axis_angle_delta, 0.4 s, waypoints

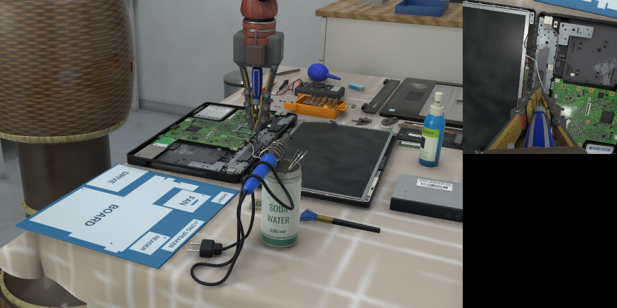R 495 -349 70, 0 0 -100, -97 24 0, 11. Base. Camera 416 -1443 457, 2 92 -39, 100 -2 1

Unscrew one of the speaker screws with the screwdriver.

position: -0.2 0.1 -0.6; rotation: 0.00 0.07 1.00 8.0; gripper: 0.1
base: 0.0 0.1 0.0
